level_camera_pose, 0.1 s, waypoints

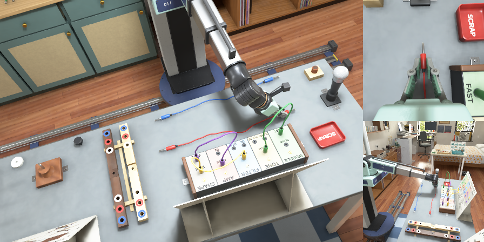R 234 1075 717, 60 79 14, 27 -4 -96, 13. Base. Camera 1903, -12 83 55, 99 14 0
R559769429560579514527496404013 B500500500

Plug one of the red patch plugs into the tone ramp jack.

R558762429559580509532487406000
